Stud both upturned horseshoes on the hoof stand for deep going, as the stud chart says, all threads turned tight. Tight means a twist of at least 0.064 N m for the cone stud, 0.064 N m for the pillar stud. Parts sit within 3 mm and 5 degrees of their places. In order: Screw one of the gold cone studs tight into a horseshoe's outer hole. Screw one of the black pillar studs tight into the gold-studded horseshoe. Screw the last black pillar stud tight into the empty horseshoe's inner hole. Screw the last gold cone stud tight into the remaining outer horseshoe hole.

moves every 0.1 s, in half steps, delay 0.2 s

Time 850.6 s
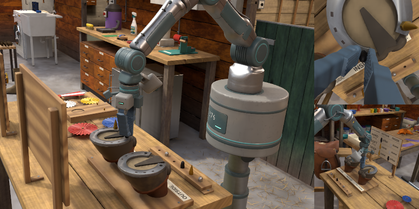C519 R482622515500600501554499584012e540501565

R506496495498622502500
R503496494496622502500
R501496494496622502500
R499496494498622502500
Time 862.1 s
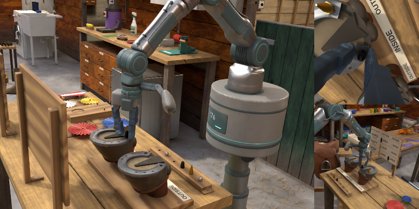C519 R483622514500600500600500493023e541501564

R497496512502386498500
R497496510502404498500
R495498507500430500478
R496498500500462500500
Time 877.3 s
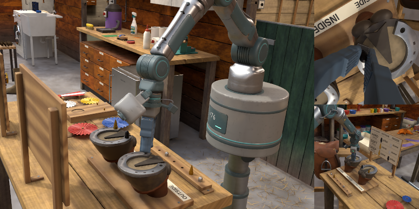C519 R497621486493598484461482410011e550501556

R497498508500612502500
R497498508500614502500
R499498510500616500500
R501496510500598502500
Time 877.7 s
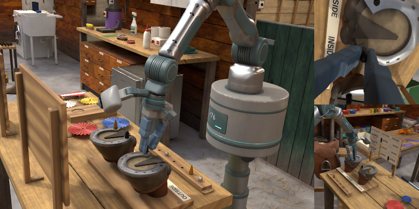C519 R496621487484598494408483466011e553502553

R501496508500574502511
R499496506500544500500
hold
R496496504
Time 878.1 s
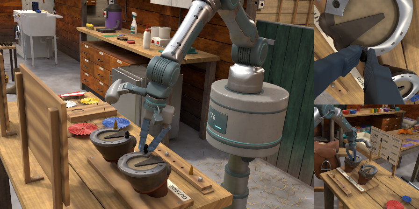C519 R496621488483598504404483520013e553504550

hold
hold
hold
hold
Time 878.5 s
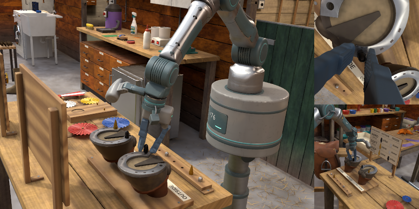C519 R495621488483598504404483521023e553505550

hold
R500496500500476498500
R500496498500448496500
R502496496499418494500
R503498494501398492500
R505498493503384490500
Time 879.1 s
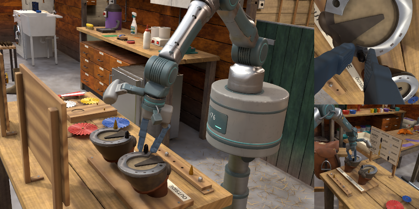C519 R495621488484599500401484497023e552504552

R507498493505380489500
R510498495507378491500
R512498497509378493500
R512496499510376495500
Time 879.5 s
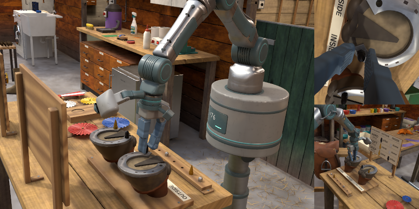C519 R496621486494600494434492425023e550505552

R512496503510378497500
R513498505508378499500
R513496507504378500500
R511496509502378498500
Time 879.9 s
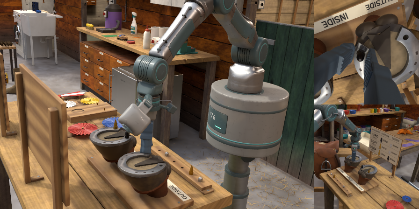C519 R498621485499600499515499401023e549508550

R507496511500378498500
R505498512500378498500
R505498514500378498500
R503496514502378500500
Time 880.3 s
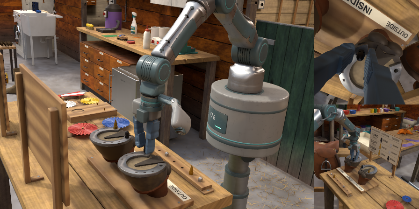C519 R500621487500600500586500449023e550506551

R501496514502378500500
R499496512502378500500
R495498513500378498500
R493498511500378498500
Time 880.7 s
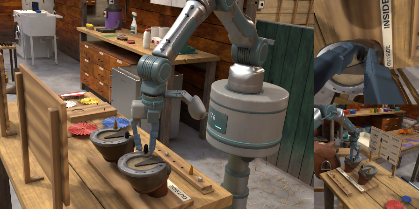C519 R500621489500600500594500533023e550505552

R493496511502378500500
R493496507502378500500
R492496503500380500500
R492498501500400500500
